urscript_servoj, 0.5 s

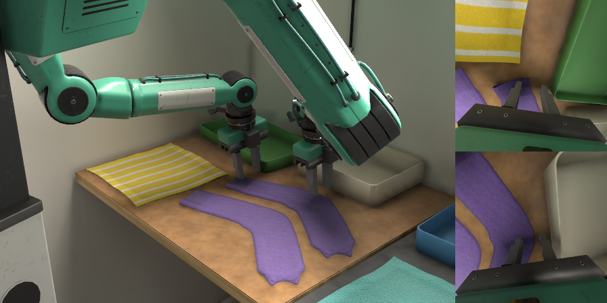R joints 28 25 -53 77 -148 74 -35, 572 -193 31, 11 -3 -99, 96 -26 12, 34. L joints 18 -9 -27 66 -1 -78 100, 562 -5 24, 12 -5 -99, 94 -31 13, 38. Torso joints 820. Base. Camera -485 -728 639, 73 55 -41, 59 -81 -2
servoj([0.4911, 0.4307, -0.9297, 1.3416, -2.5848, 1.2992, -0.6077]) # right
rq_move(177) # right
servoj([0.3102, -0.1576, -0.4668, 1.1528, -0.0159, -1.3633, 1.7425]) # left
rq_move(166) # left
set_torso([0.820])
set_base([0.000, 0.000, 0.0000])

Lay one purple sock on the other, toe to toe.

servoj([0.4135, 0.7062, -1.0109, 1.6420, -2.4412, 1.2829, -1.0200]) # right
rq_move(170) # right
servoj([0.3198, -0.0704, -0.5850, 1.2755, 0.1216, -1.4891, 1.3252]) # left
rq_move(174) # left
set_torso([0.822])
set_base([0.000, 0.000, -0.0004])
